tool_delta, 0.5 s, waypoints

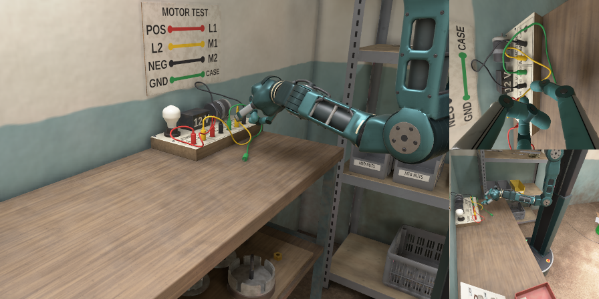R 64 259 1000, -46 59 66, 7 77 -64, 32, tips 0 30 106, 19 11 152, -19 11 152. Base. Camera 359, 0 34 94, 100 -1 0

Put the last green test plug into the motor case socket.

R492532478462527550501t500500500i500500499m499500500 B500500500
